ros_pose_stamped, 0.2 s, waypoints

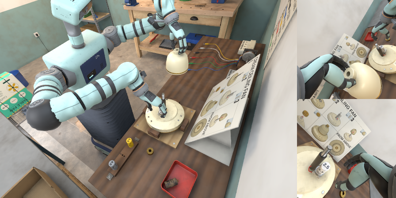R 568 -129 147, 0 0 -100, 99 -15 0, 48, tips 12 9 105, 20 69 106, 5 69 105. L 568 126 295, 0 0 -100, -88 48 0, 28, tips 13 -19 105, 18 -59 105, 4 -59 105. Base. Camera 770 -466 646, -39 57 -72, 89 45 -13
right_pose: {position: {x: 0.5678, y: -0.1286, z: 0.1465}, orientation: {x: 0.757, y: 0.654, z: 0.001, w: 0.000}}
right_gripper: {position: 0.0476}
right_thumb: {thumb_x: 0.0123, thumb_y: 0.0090, thumb_z: 0.1046}
right_index: {index_x: 0.0198, index_y: 0.0691, index_z: 0.1058}
right_middle: {middle_x: 0.0052, middle_y: 0.0692, middle_z: 0.1054}
left_pose: {position: {x: 0.5678, y: 0.1257, z: 0.2948}, orientation: {x: 0.510, y: -0.860, z: 0.000, w: 0.000}}
left_gripper: {position: 0.0281}
left_thumb: {thumb_x: 0.0131, thumb_y: -0.0185, thumb_z: 0.1045}
left_index: {index_x: 0.0182, index_y: -0.0594, index_z: 0.1051}
left_middle: {middle_x: 0.0043, middle_y: -0.0590, middle_z: 0.1051}
base: {forward: 0.0000, left: 0.0000, turn_left: 0.000}

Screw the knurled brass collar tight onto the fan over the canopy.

right_pose: {position: {x: 0.5701, y: -0.1767, z: 0.1419}, orientation: {x: 0.768, y: 0.640, z: 0.001, w: 0.000}}
right_gripper: {position: 0.0478}
right_thumb: {thumb_x: 0.0121, thumb_y: 0.0090, thumb_z: 0.1046}
right_index: {index_x: 0.0198, index_y: 0.0690, index_z: 0.1057}
right_middle: {middle_x: 0.0053, middle_y: 0.0691, middle_z: 0.1053}
left_pose: {position: {x: 0.5664, y: 0.0754, z: 0.2972}, orientation: {x: 0.509, y: -0.861, z: 0.001, w: -0.001}}
left_gripper: {position: 0.0128}
left_thumb: {thumb_x: 0.0161, thumb_y: -0.0415, thumb_z: 0.0975}
left_index: {index_x: 0.0162, index_y: -0.0434, index_z: 0.1011}
left_middle: {middle_x: 0.0043, middle_y: -0.0520, middle_z: 0.1031}
